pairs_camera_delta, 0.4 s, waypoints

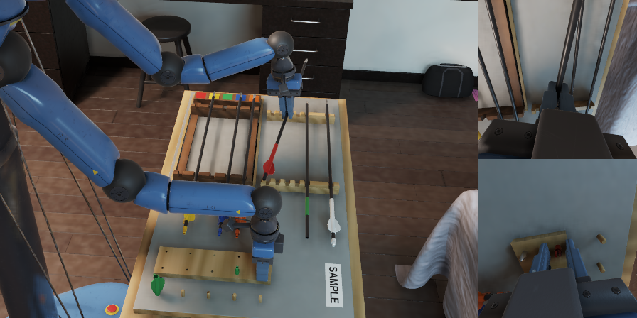R 58 274 1586, -1 79 61, -8 61 -79, 28. L 144 -135 1913, 13 81 57, 96 4 -27, 8. Base. Camera 1229, 1 -79 -61

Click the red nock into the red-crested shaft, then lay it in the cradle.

R: position x=-1 y=+0 z=+0 rotation rx=+0.1 ry=-0.3 rz=+0.4 grip=-28 | L: position x=+0 y=+0 z=+0 grip=-8 | base forward=+0 left=+0 turn_left=+0.0
